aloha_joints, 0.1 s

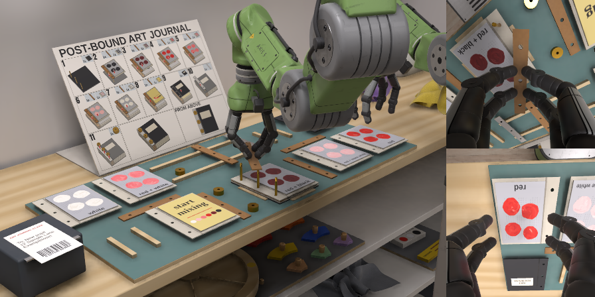R joints 25 -23 52 77 131 134 15, 397 -346 86, 0 0 -100, 0 100 0, 75, tips 18 -46 147, 18 45 147, -18 45 147, -18 -46 147. L joints -25 -17 51 72 49 -133 -51, 426 33 90, 1 0 -100, 58 81 0, 4, tips 18 8 146, 18 -12 146, -18 -12 147, -18 11 146. Torso joints 769. Base. Camera -495 939 626, 69 -62 -38, -67 -74 -2
[-0.444, -0.290, 0.882, 1.249, 0.848, -2.313, -0.898, 0.03, 0.018, 0.008, 0.146, 0.018, -0.012, 0.146, -0.018, -0.012, 0.147, -0.018, 0.011, 0.146, 0.440, -0.405, 0.899, 1.350, 2.278, 2.335, 0.268, 0.59, 0.018, -0.046, 0.147, 0.018, 0.045, 0.147, -0.018, 0.045, 0.147, -0.018, -0.046, 0.147, 0.769, 0.000, 0.000, 0.000]

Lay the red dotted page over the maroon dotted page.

[-0.488, -0.417, 0.974, 1.254, 0.827, -2.280, -0.474, 0.00, 0.018, 0.000, 0.142, 0.018, 0.000, 0.140, -0.018, 0.002, 0.141, -0.018, -0.002, 0.140, 0.439, -0.405, 0.899, 1.350, 2.279, 2.334, 0.269, 0.60, 0.018, -0.046, 0.147, 0.018, 0.046, 0.147, -0.018, 0.046, 0.147, -0.018, -0.046, 0.147, 0.769, 0.000, 0.000, 0.000]
